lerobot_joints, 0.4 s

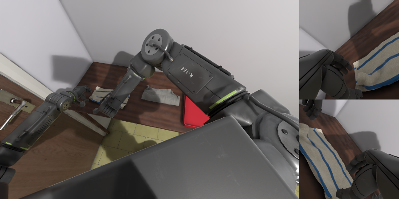R joints 90 -6 -132 94 43 -77 134, 487 48 66, 17 -6 -98, 97 -18 18, 43, tips 13 12 105, 18 67 105, 4 67 106, -11 67 102, -23 69 92. L joints 37 46 -56 90 41 -35 20, 586 206 57, 19 -9 -98, -89 40 -21, 43, tips 13 -11 105, 18 -67 106, 4 -67 105, -10 -67 102, -23 -69 92. Torso joints 778. Base. Camera 116 -20 632, 47 -18 -86, -34 -94 0
{"right_j1.pos": 90.0, "right_j2.pos": -6.1, "right_j3.pos": -131.7, "right_j4.pos": 94.0, "right_j5.pos": 42.6, "right_j6.pos": -76.7, "right_j7.pos": 133.6, "right_grip.pos": 53, "right_thumb_x.pos": 12.5, "right_thumb_y.pos": 11.5, "right_thumb_z.pos": 104.6, "right_index_x.pos": 17.7, "right_index_y.pos": 66.6, "right_index_z.pos": 105.3, "right_middle_x.pos": 3.7, "right_middle_y.pos": 66.8, "right_middle_z.pos": 105.6, "right_ring_x.pos": -10.5, "right_ring_y.pos": 67.1, "right_ring_z.pos": 102.3, "right_little_x.pos": -23.1, "right_little_y.pos": 68.8, "right_little_z.pos": 92.2, "left_j1.pos": 37.3, "left_j2.pos": 46.5, "left_j3.pos": -55.9, "left_j4.pos": 90.5, "left_j5.pos": 41.0, "left_j6.pos": -34.8, "left_j7.pos": 20.2, "left_grip.pos": 54, "left_thumb_x.pos": 12.6, "left_thumb_y.pos": -11.3, "left_thumb_z.pos": 104.6, "left_index_x.pos": 17.9, "left_index_y.pos": -67.1, "left_index_z.pos": 105.6, "left_middle_x.pos": 3.5, "left_middle_y.pos": -67.0, "left_middle_z.pos": 105.2, "left_ring_x.pos": -10.3, "left_ring_y.pos": -66.6, "left_ring_z.pos": 101.9, "left_little_x.pos": -22.8, "left_little_y.pos": -68.9, "left_little_z.pos": 91.8, "t1.pos": 778.2, "forward.pos": 0.0, "left.pos": 0.0, "turn_left.pos": 0.0}

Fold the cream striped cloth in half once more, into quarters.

{"right_j1.pos": 85.9, "right_j2.pos": 5.0, "right_j3.pos": -124.6, "right_j4.pos": 85.9, "right_j5.pos": 34.4, "right_j6.pos": -45.8, "right_j7.pos": 92.9, "right_grip.pos": 53, "right_thumb_x.pos": 12.8, "right_thumb_y.pos": 11.0, "right_thumb_z.pos": 104.8, "right_index_x.pos": 17.8, "right_index_y.pos": 66.6, "right_index_z.pos": 105.6, "right_middle_x.pos": 3.7, "right_middle_y.pos": 66.9, "right_middle_z.pos": 105.6, "right_ring_x.pos": -10.5, "right_ring_y.pos": 67.3, "right_ring_z.pos": 102.3, "right_little_x.pos": -23.1, "right_little_y.pos": 67.9, "right_little_z.pos": 91.9, "left_j1.pos": 45.9, "left_j2.pos": 43.0, "left_j3.pos": -53.4, "left_j4.pos": 90.4, "left_j5.pos": 40.4, "left_j6.pos": -52.2, "left_j7.pos": 28.2, "left_grip.pos": 53, "left_thumb_x.pos": 12.4, "left_thumb_y.pos": -11.4, "left_thumb_z.pos": 104.6, "left_index_x.pos": 17.9, "left_index_y.pos": -66.4, "left_index_z.pos": 105.4, "left_middle_x.pos": 3.6, "left_middle_y.pos": -67.5, "left_middle_z.pos": 105.1, "left_ring_x.pos": -10.2, "left_ring_y.pos": -66.9, "left_ring_z.pos": 101.8, "left_little_x.pos": -22.6, "left_little_y.pos": -69.3, "left_little_z.pos": 91.6, "t1.pos": 777.1, "forward.pos": 0.1, "left.pos": -0.1, "turn_left.pos": 0.0}
